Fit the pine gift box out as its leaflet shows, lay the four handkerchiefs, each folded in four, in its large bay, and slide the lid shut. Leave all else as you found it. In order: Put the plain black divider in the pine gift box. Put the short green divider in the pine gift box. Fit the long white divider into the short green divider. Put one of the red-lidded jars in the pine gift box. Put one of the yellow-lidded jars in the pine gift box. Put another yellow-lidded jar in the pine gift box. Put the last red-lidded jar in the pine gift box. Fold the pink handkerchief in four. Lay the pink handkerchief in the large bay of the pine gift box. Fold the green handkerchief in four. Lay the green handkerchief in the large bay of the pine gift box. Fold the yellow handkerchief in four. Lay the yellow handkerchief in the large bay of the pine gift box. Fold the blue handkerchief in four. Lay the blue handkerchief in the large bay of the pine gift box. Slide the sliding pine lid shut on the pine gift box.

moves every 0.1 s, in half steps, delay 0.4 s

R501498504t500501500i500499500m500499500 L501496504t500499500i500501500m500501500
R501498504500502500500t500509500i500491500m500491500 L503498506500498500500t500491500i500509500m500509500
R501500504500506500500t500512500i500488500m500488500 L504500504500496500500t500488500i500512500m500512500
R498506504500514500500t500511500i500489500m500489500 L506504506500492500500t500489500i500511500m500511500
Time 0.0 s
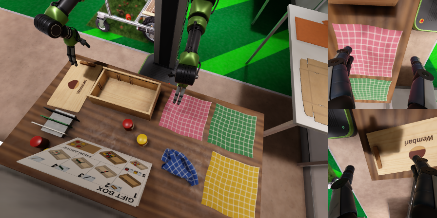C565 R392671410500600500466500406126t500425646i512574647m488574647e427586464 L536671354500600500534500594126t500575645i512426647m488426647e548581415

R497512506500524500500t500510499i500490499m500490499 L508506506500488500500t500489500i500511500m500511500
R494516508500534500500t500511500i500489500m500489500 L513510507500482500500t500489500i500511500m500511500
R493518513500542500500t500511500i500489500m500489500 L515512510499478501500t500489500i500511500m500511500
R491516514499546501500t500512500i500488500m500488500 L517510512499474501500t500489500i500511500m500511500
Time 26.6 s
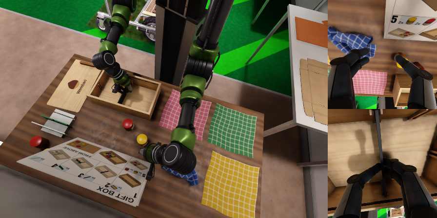C565 R457688360492600502404492528000t500491645i512507646m488507646e461613447 L503665265500600500406500534059t500539645i512463646m488463646e541610343

R501506501
R501506501
R500508503
R500510503
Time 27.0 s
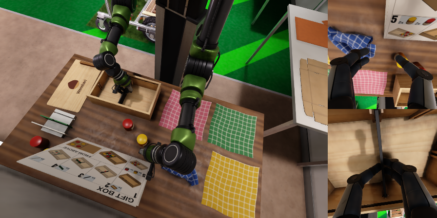C565 R457689360492600502404492528000t500491645i512507646m488507646e461614447 L503665265500600500406500534059t500539645i512463646m488463646e541610343

R499500501
hold
hold
hold
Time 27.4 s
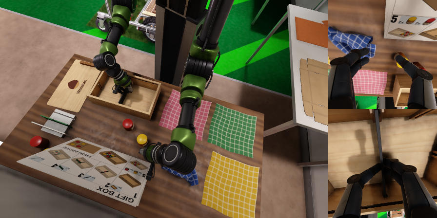C565 R457689360492600502404492528000t500491645i512507646m488507646e461613446 L503665266500600500406500534059t500539645i512463646m488463646e541610343

R501500501
hold
R500500503t500516492i500483491m500483491
Rt500507497i500493497m500493497
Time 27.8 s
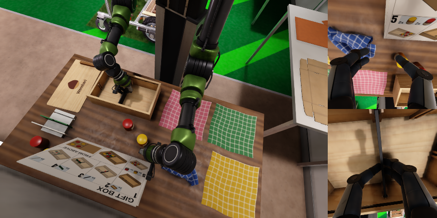C565 R457689360492600502404492528000t500491645i512507646m488507646e461614446 L503665265500600500406500534059t500539645i512463646m488463646e541610343

Rt500499500i500501500m500501500
Rt500498500i500502500m500502500
Rt500497500i500503500m500503500
Rt500496500i500503500m500503500
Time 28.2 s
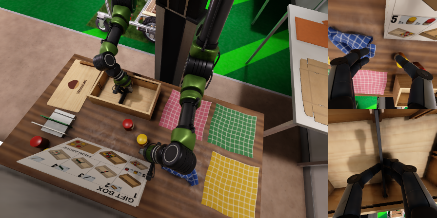C565 R457689360492600502404492528000t500491645i512507646m488507646e461614446 L503665265500600500406500534059t500539645i512463646m488463646e541610343

Rt500493500i500507500m500507500
hold
hold
hold
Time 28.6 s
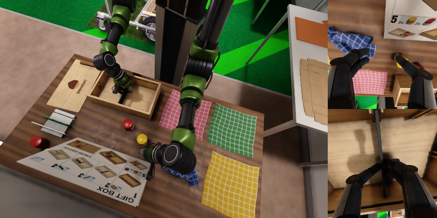C565 R457689360492600502404492528004t500489645i512510647m488510646e461614447 L503665265500600500406500534059t500539645i512463646m488463646e541610343

hold
hold
R501492501
R501484501
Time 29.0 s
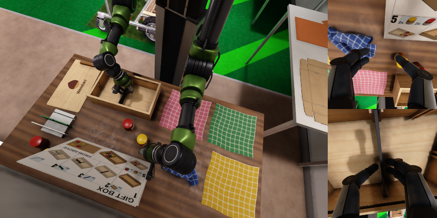C565 R457690360492600502404492528017t500482645i512516646m488516646e461614447 L503665265500600500406500534059t500539645i512463646m488463646e541610343

R500468503
R500454503
R497436500
R493428498500502500500
R476434490499512499500
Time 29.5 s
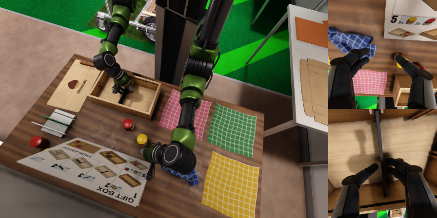C565 R457688360492600502404492528018t500482645i512517647m488517647e461613447 L503665265500600500406500534059t500539645i512463646m488463646e541610343

R455448479499524496500
R433466470497536494500
R419478464497542494500
R412486460497544494500
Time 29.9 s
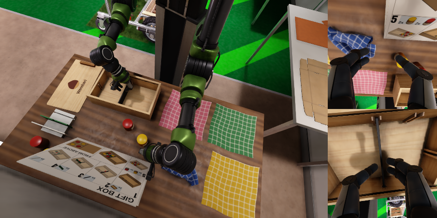C565 R456679360492600502404492528018t500482645i512517647m488517647e461613448 L503665265500600500406500534059t500539645i512463646m488463646e541610343

R408490458497546494500
R408490458497546494500
R408490458497548494500
R408490458497548494500
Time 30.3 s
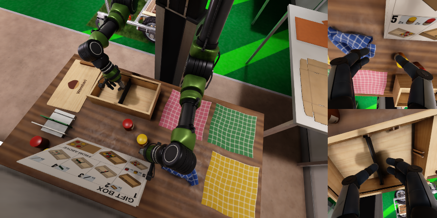C565 R447673355496600502410495544018t500482645i512517647m488517647e462614444 L503665265500600500406500534059t500539645i512463646m488463646e541610343

R408490458496548493500
R408492458496546493500
R410494458497546494500
R410496458500546494500
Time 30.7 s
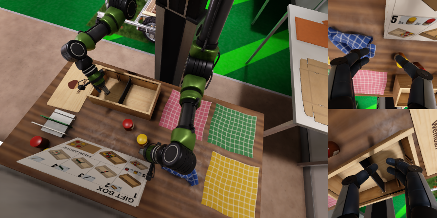C565 R432671348500600501425499566018t500482645i512517647m488517647e459614436 L503665265500600500406500534059t500539645i512463646m488463646e541610343

R410498458500546494500
R409502457503546494500
R409506457506546494500
R409508457507546493500
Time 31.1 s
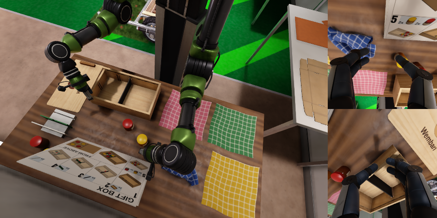C565 R417670341505600499446504584018t500482645i512517647m488517647e454614427 L503665265500600500406500534059t500539645i512463646m488463646e541610343

R411510455507546493500
R411510455507546493500
R411510455509546495500
R412510457509546495500
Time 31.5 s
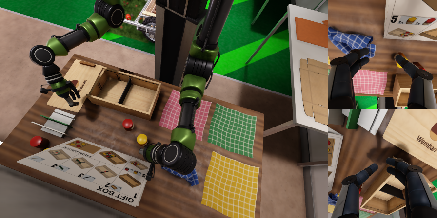C565 R402670333509600499470503595018t500482645i512517647m488517647e446612418 L503665265500600500406500534059t500539645i512463646m488463646e542610343

R412510457507546496500
R413514458507546496500
R419518461507544496500
R438528470504534496500
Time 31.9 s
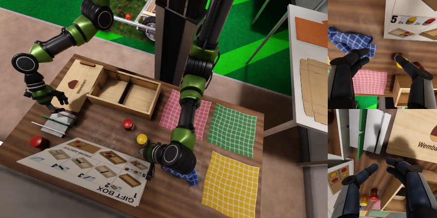C565 R387672326514599501496499600018t500482645i512517647m488517647e435608407 L503665265500600500406500534059t500539645i512463646m488463646e542610343

R461538482
R482544492500510500500
R493546498
R499544501
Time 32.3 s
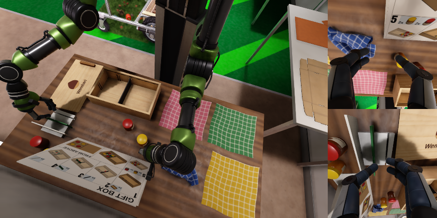C565 R372675318518598502522494597018t500482645i512517647m488517647e424600396 L503665265500600500406500534059t500539645i512463646m488463646e542610343

R501540501
R503530503
R501520501
hold
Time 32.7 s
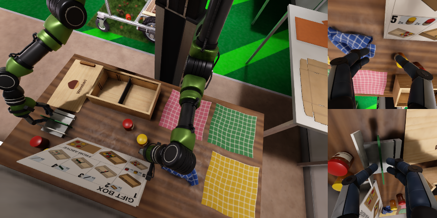C565 R367682316519598501531492595018t500482645i512517647m488517647e417593390 L503665265500600500406500534059t500539645i512463646m488463646e542610343

hold
hold
hold
hold
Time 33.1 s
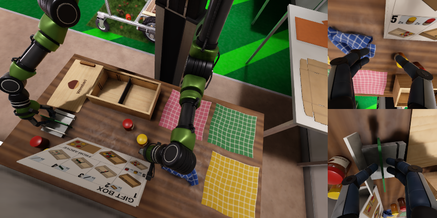C565 R367688316519598501531493595018t500482645i512517647m488517647e414589386 L503665265500600500406500534059t500539645i512463646m488463646e542610343

hold
R504496504
hold
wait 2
R503496503
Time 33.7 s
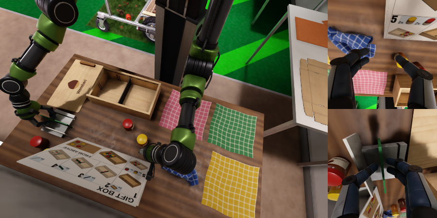C565 R367689316519598501531493595018t500482645i512517647m488517647e413588386 L503665266500600500406500534059t500539645i512463646m488463646e542610343

hold
hold
Rt500504500i500495500m500495500
hold
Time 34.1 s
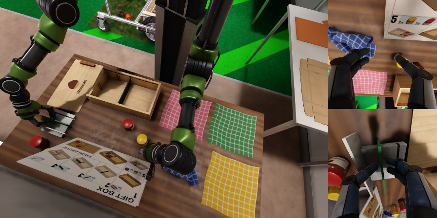C565 R367689316519598501531493595018t500482645i512517647m488517647e414589386 L503665265500600500406500534059t500539645i512463646m488463646e542610343

Rt500504500i500495500m500495500
Rt500505500i500495500m500495500
Ri500495500m500495500
Rt500505500i500495500m500495500
Rt500505500i500495500m500495500
Rt500504498i500497498m500497498
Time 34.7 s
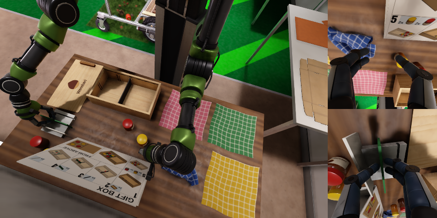C565 R367689316519598501531493595009t500486645i512512647m488512647e414589386 L503665265500600500406500534059t500539645i512463646m488463646e542610343

Rt500512494i500491495m500491495
Rt500519489i500485492m500484492
Rt500521488i500483492m500483492
Ri500483492m500483492
hold
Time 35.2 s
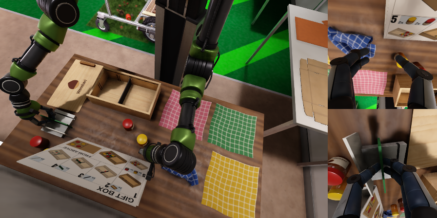C565 R367689316519598501531493595002t500489646i512508647m488508647e414589386 L503665265500600500406500534059t500539645i512463646m488463646e542610343

hold
R503492503
R503486503
R503474503
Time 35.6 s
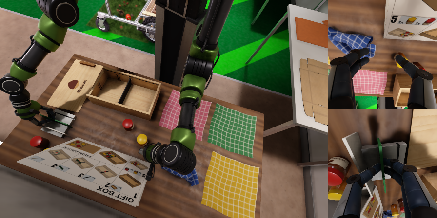C565 R367689316519598501531493595000t500491644i512507646m488508646e414589386 L503665265500600500406500534059t500539645i512463646m488463646e542610343

R503464503
R503452503
R504444504
R508432509
R512424513
